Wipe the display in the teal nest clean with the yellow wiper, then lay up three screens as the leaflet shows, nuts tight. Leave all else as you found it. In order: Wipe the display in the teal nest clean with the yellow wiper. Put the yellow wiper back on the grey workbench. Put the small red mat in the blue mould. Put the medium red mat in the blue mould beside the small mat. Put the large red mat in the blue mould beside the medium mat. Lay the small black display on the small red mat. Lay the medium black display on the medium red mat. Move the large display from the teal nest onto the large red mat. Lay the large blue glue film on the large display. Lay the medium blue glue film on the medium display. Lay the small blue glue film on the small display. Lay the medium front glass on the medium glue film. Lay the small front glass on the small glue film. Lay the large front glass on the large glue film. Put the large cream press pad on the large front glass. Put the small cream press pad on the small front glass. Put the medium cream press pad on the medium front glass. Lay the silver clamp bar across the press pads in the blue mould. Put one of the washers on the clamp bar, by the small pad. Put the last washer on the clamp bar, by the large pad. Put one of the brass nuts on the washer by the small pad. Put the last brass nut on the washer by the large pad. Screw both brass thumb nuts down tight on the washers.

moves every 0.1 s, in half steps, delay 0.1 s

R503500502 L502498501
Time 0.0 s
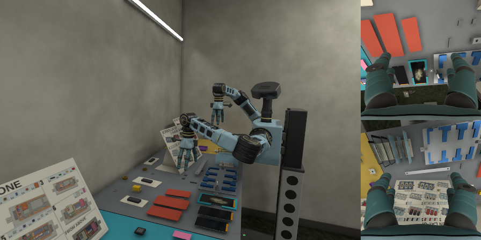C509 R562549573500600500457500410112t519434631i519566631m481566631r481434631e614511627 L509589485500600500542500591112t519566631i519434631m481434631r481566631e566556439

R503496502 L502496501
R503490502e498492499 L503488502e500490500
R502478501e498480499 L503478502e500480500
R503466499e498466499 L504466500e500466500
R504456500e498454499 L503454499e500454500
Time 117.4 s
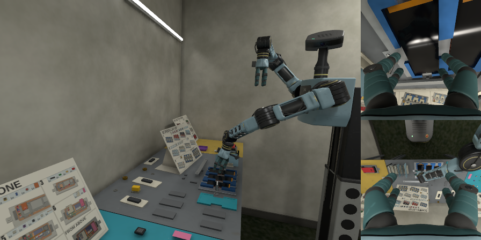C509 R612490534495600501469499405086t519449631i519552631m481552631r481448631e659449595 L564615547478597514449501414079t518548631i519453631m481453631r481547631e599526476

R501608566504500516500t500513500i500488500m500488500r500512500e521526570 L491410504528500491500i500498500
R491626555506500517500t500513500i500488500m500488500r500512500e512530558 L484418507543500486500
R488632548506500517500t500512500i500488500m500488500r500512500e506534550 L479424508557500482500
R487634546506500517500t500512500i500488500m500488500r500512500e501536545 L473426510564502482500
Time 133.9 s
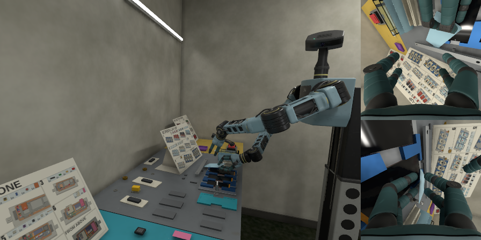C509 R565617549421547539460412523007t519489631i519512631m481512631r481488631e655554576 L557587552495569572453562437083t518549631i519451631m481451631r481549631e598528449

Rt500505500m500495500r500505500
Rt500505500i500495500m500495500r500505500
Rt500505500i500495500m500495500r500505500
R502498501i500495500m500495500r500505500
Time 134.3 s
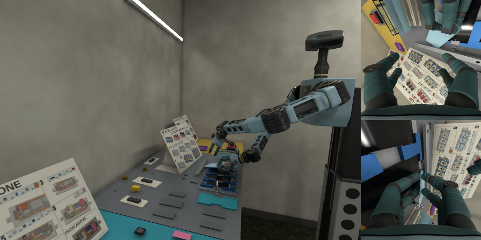C509 R565617549421547539459412523000t519493631i519508631m481508631r481492631e655554576 L557587552495569572453562437083t518549631i519451631m481451631r481549631e598528449

Rt500502498i500497498m500497498r500503498
R506496494t500505497i500492496m500492496r500508496 L502498501
R509492484t500509495i500488493m500488493r500512493
R515490474t500508496r500511494
R517484468502500501500
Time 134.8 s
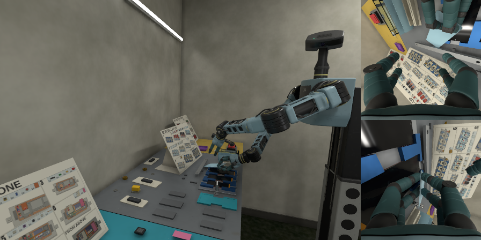C509 R566616547421547539459412523000t519495630i519506630m481506630r481494630e655554575 L557587552495569572453562437083t518549631i519451631m481451631r481549631e598528449

R517474468503500506500i500489495
R514460473506500510500
R511446486510496515500
R508438495516490516500
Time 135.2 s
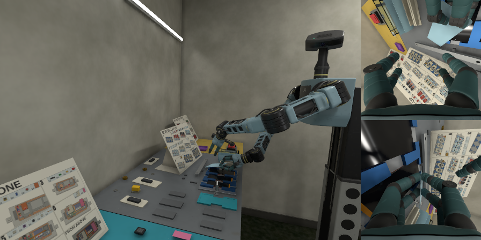C509 R567612543419543539462410521000t519495630i519507630m481506630r481494630e656555575 L557587552495569572453562437083t518549631i519451631m481451631r481549631e598528449

R511446509525478512500
R515460518533468508500e500484567
R518474525538456502500
R519480530543450498500
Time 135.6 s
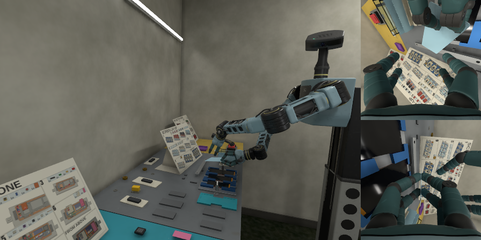C509 R569603544411532532466406501000t519495630i519507630m481506630r481494630e656553584 L557587552495569572453562437083t518549631i519451631m481451631r481549631e598528449

R521484531545446494500
R522482534547446495500
R522482534545446494500
R520482533544446496500e504444584
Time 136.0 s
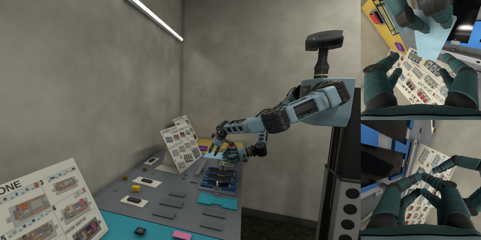C509 R572601548405529512468411468000t519495630i519507630m481506630r481494630e657547599 L557587552495569572453562437083t518549631i519451631m481451631r481549631e598528449

R518484529540452496500e501444573
R515488525535458495500
R512490519525468496500
R509492512518478497500
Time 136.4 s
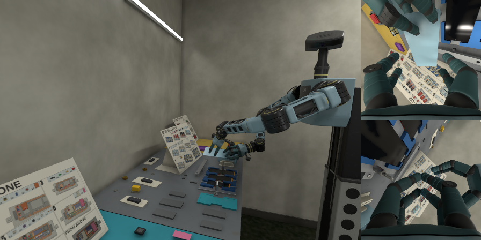C509 R574599552405531495477421444000t519495630i519507630m481506630r481494630e658539610 L557587552495569572453562437083t518549631i519451631m481451631r481549631e598528449

R506494506510488499500
hold
hold
hold
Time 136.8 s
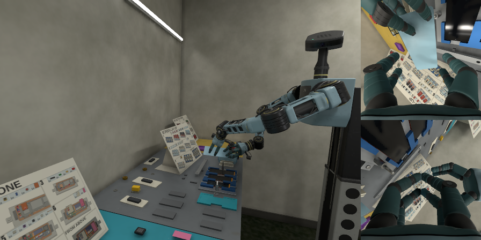C509 R575598553406532491480423439000t519495630i519507630m481506630r481494630e658537612 L557587552495569572453562437083t518549631i519451631m481451631r481549631e598528449

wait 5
L499506509
L496516519
L495528532497500501500
L497534537
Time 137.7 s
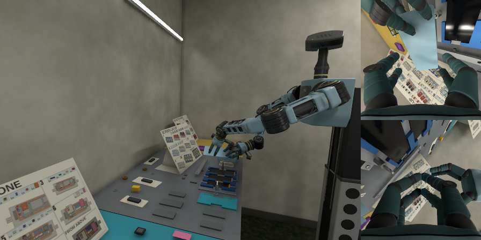C509 R575598553406532491480423439000t519495630i519507630m481506630r481494630e658537612 L556589554495569572453562437083t518549631i519451631m481451631r481549631e598529452

L499532534
L502526524
L504516514
hold
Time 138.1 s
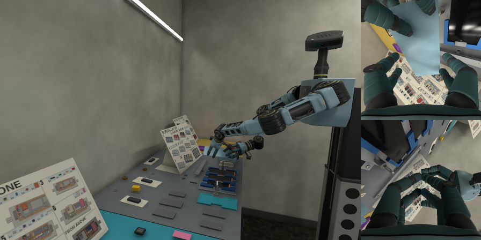C509 R575598553406532491479423439000t519495630i519507630m481506630r481494630e658537612 L556594559495570571453561437083t518549631i519451631m481451631r481549631e599532459

Rt500506497i500488494m500490495
hold
hold
Lt500494500i500505500m500504500r500496500
